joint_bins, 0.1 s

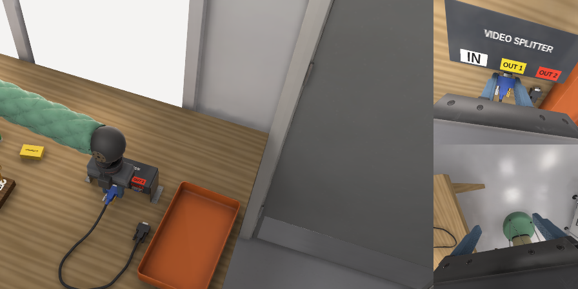R joints 94 24 -92 113 -87 88 -91, 637 78 239, 0 0 -100, 0 -100 0, 110. L joints -44 73 37 113 75 -86 95, 503 702 65, 1 0 -100, 99 -13 1, 33. Torso joints 683. Camera 781 21 1252, -2 61 -80, 98 17 10

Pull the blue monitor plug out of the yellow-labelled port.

128 128 128 128 128 128 128 255 128 128 128 130 128 128 130 0 128
